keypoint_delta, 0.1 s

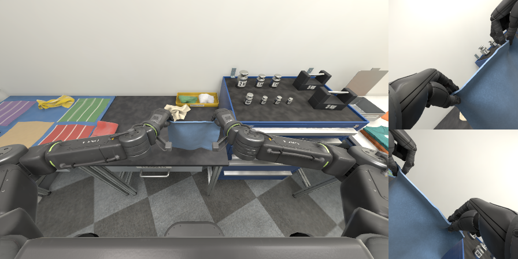R 85 386 367, -15 82 56, -22 -58 79, 0, tips 9 37 105, 21 42 106, 6 50 107, -8 36 47, -19 35 43. L -100 386 367, 14 82 55, -21 57 -79, 0, tips 12 -32 106, 22 -41 105, 5 -42 107, -8 -36 47, -18 -35 43. Base. Head 0 50. Camera 1448, 0 77 64, 100 0 0

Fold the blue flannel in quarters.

R500500500501499501501499501t506520494i496490496m499490496r500500500l500499500 L499500500501500500501500500t503481492i495509496m500510494r500501500l501501501 E501500
